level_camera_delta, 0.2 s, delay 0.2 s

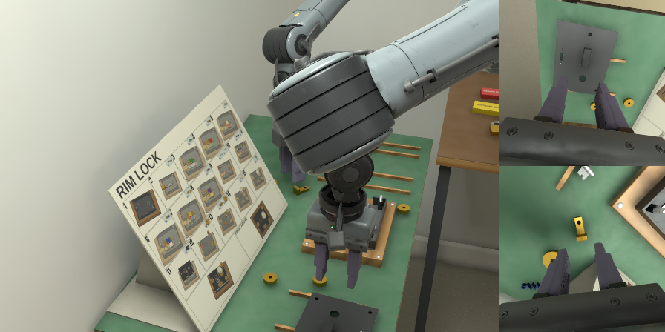R 82 765 1238, 0 100 0, 53 0 -85, 36. L 127 694 814, 0 100 0, -93 0 38, 40. Base. Camera 826, -1 52 86, 100 2 0

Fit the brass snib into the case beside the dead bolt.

R500503499500500500500 L500500500 B500500500
